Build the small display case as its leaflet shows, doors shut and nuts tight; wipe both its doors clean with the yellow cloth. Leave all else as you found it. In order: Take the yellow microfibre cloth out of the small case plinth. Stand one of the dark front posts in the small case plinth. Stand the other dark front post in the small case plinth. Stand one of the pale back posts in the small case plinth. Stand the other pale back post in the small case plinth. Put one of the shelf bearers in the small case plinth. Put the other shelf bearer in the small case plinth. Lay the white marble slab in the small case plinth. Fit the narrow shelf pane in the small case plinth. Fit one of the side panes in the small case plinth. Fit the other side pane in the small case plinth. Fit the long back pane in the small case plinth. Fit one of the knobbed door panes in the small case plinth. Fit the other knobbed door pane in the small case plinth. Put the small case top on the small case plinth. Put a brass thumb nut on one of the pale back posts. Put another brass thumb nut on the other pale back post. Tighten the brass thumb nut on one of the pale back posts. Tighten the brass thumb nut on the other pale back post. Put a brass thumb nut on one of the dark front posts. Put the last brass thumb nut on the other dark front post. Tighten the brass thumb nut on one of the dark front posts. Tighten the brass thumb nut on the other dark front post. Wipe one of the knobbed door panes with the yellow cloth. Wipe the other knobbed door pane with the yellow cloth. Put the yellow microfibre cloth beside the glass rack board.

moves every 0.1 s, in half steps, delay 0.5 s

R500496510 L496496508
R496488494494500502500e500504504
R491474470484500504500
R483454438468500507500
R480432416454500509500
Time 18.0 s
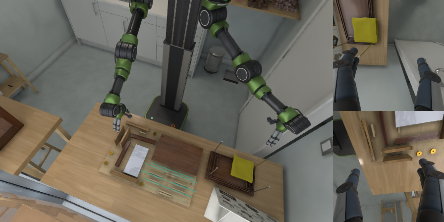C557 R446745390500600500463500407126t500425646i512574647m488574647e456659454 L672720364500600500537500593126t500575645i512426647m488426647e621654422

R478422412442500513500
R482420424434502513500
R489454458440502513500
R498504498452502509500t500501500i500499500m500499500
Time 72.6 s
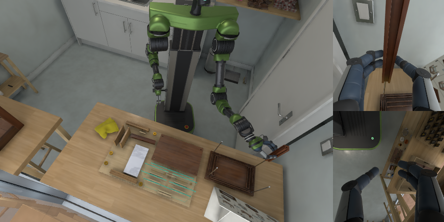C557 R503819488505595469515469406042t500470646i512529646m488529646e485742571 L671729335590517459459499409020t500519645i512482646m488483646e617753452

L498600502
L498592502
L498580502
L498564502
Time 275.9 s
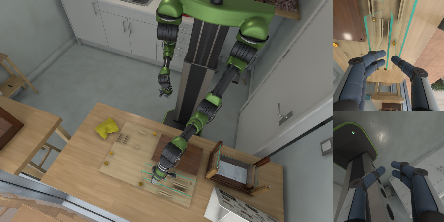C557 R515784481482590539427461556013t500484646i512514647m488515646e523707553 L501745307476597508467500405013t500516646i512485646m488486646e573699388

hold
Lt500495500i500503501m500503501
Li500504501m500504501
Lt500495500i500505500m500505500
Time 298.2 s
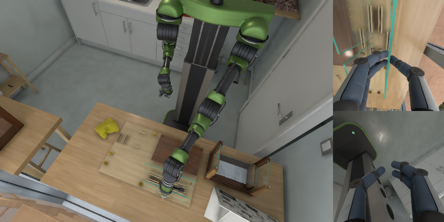C557 R515784481482590539427461556013t500484646i512514647m488515646e523707553 L518754290501600502467502406000t500508645i512493646m488493647e570682376

L476400501506490508500
L464396503504484516500
L456392503502478520500
L450380507501470528500
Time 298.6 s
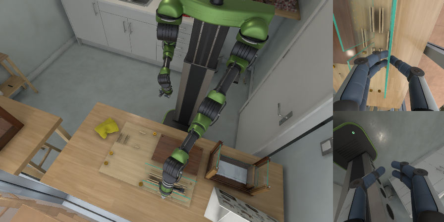C557 R515784481482590539427461556013t500484646i512514647m488515646e523707553 L518750290502600505467505406000t500508645i512493646m488493647e570679375

L446368509503462536500
L446358513507454544500
L450352517509448550500
L458358523513444554500
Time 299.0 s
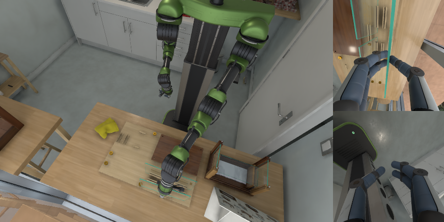C557 R515784481482590539427461556013t500484646i512514647m488515646e523707553 L514735289498600508471508405000t500508645i512493646m488493647e568673374

L465368529517444556500
L471386537521444554500
L477404546527446553500
L481430556533446551500m500523487
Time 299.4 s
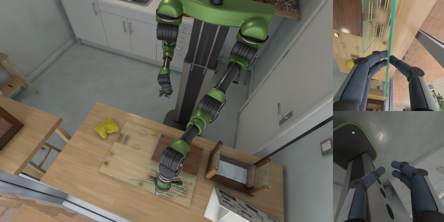C557 R515784481482590539427461556013t500484646i512514647m488515646e523707553 L505716290479597507488505401000t500508645i512493646m488493647e567673374

L487450562539448547500
L493476568545448543500
L497492568547448539500
L503508566549446535500t500476486m500524486
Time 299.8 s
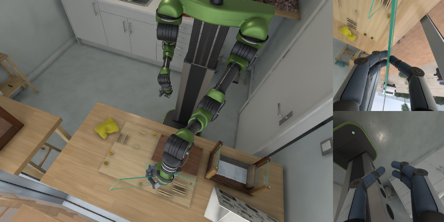C557 R515784481482590539427461556013t500484646i512514647m488515646e523707553 L497694294449586503517513402000t500508644i512493646m488493647e568677375

L507516560549444531500
L513520552549444529500
L517520542547442527500
L523518530543438527500t500477487i500523487m500525485
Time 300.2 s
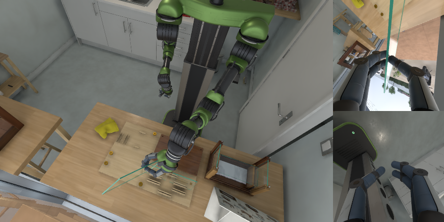C557 R515784481482590539427461556013t500484646i512514647m488515646e523707553 L493685302428569499538539416000t500507644i512493646m488493647e569684378

L530516519541436525500
L536512509537432525500
L540508499534432523500
L544502489530430523500
